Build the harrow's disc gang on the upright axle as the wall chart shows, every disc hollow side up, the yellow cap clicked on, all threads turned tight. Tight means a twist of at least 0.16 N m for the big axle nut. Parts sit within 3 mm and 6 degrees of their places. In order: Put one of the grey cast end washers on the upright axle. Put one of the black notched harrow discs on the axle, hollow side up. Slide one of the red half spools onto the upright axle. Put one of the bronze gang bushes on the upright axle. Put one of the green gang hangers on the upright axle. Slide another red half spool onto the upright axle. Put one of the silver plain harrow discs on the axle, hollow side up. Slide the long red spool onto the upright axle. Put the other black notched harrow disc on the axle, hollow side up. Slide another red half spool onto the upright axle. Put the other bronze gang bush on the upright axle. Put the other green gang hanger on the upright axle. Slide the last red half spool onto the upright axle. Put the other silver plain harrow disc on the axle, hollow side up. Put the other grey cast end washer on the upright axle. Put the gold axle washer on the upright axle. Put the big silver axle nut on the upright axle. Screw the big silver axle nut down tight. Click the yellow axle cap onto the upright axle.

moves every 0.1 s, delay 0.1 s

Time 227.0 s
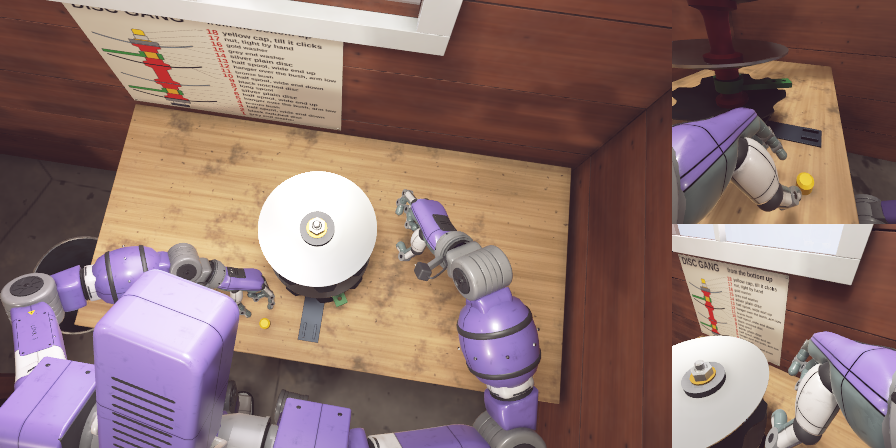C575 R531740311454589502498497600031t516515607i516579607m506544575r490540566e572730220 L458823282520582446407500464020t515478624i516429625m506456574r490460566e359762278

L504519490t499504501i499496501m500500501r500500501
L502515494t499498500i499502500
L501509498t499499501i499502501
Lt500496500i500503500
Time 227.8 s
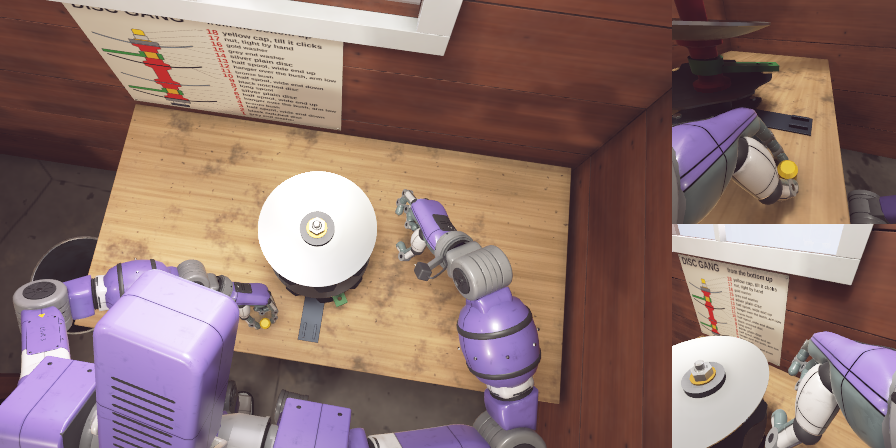C575 R531740311454589502498497600031t516515607i516579607m506544575r490540566e572730220 L460831277520582447407500464011t515471625i515435626m506457574r490460566e361765277

Lt504466485i506532484
Lt504465483i507533483m500500497r500500497
L500499500t504464483i507534483m500500497r500500497
L500491500t504465484m500500497r500500497
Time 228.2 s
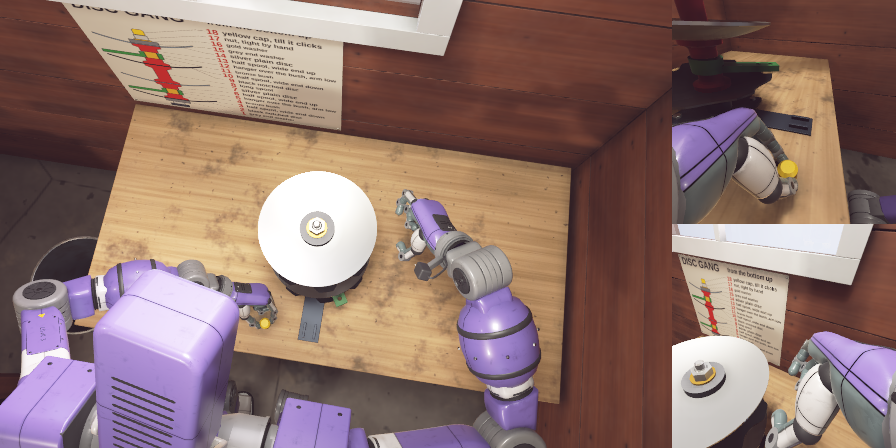C575 R531740311454589502498497600031t516515607i516579607m506544575r490540566e572730220 L460831277520582447407500464007t515469624i515437625m506456571r490460563e361765277

L500481500500499500500m500500497
L500469500m500500497r500500497
L500459501500498500500
L501451502500497500500m500500497r500499497
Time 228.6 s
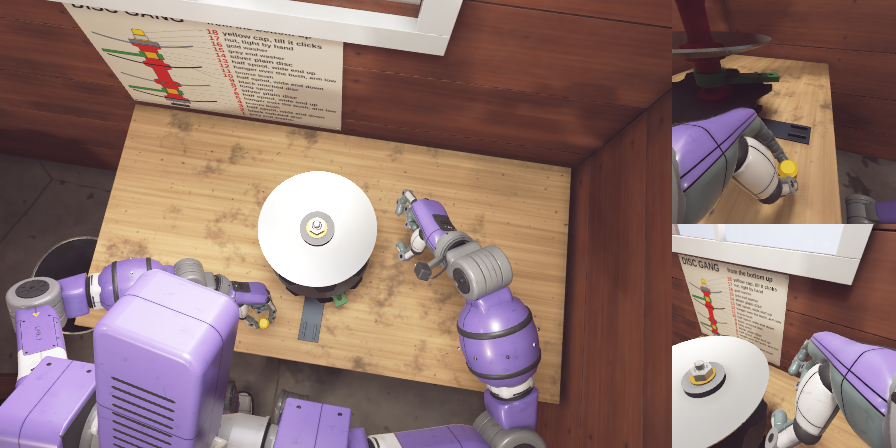C575 R531740311454589502498497600031t516515607i516579607m506544575r490540566e572730220 L460823277521582447407500464007t515469624i515437625m506456568r490460560e359762278

L502447502499495500500e490479508
L502447503499494500500m500500497e491479508
L503445503499493500500m500499498r500499499e492480508
L503445503500492500500
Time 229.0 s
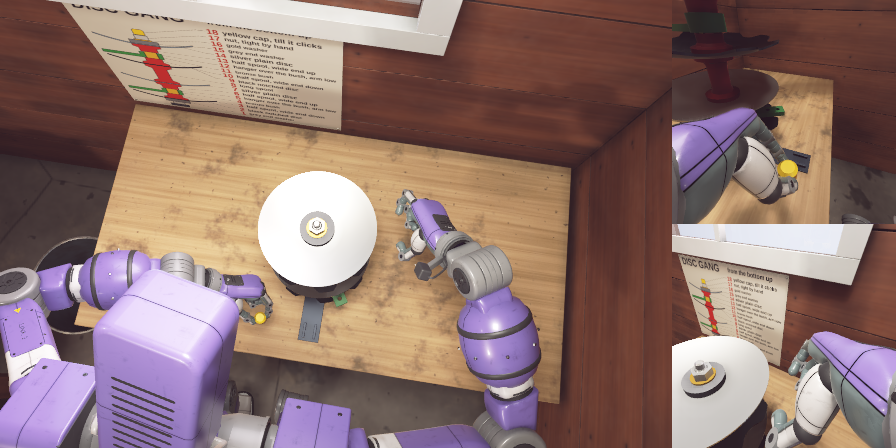C575 R531740311454589502498497600031t516515607i516579607m506544575r490540566e572730220 L461798278525582449410500455007t515469624i515437625m507456564r490459557e353751281

L503446503500492500500
L502446503499492500500m500499499r500499499
L503446503499492500500
L503447504499491500500
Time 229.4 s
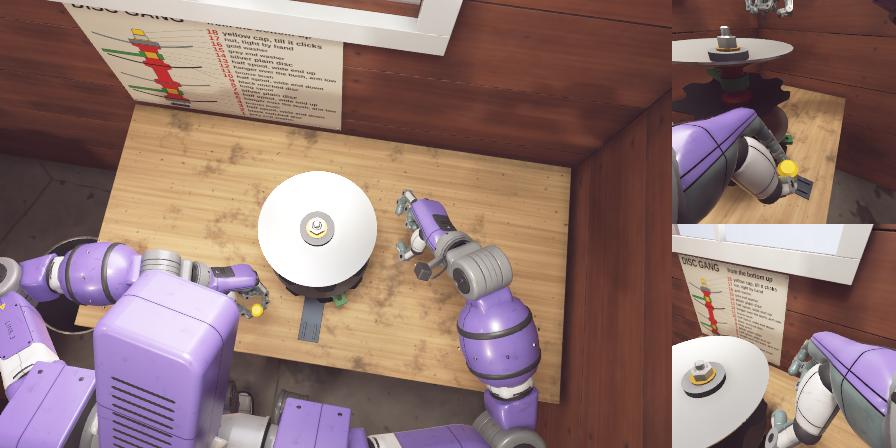C575 R531740311454589502498497600031t516515607i516579607m506544575r490540566e572730220 L463774279531582452417500445008t515469624i515437625m507455563r490457556e353743285

L504447504500490500500e506475515
L504446504500488500500e508472516
L505447506500487500500e512471517
L510452512499486500500e518473519
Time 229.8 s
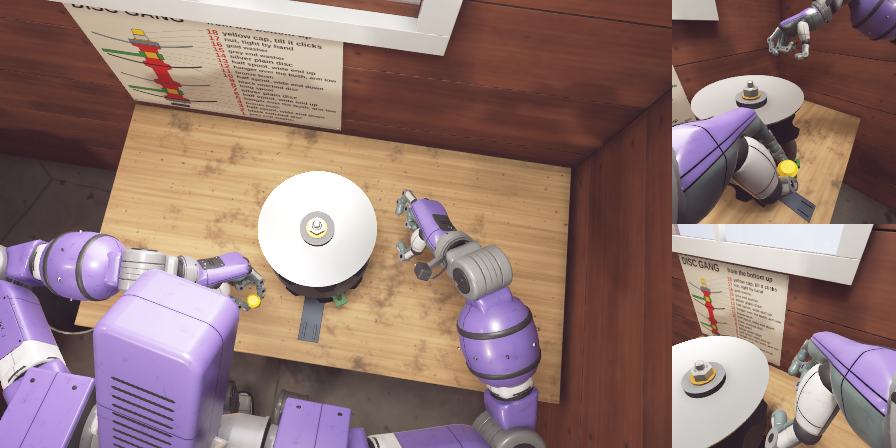C575 R531740311454589502498497600031t516515607i516579607m506544575r490540566e572730220 L464753281538582458426500433008t515469624i515437625m507455562r490457556e355735290

L516461517499486499500e523476518
L521473524500488499500
L525486528500491500500
L526497529500494500500
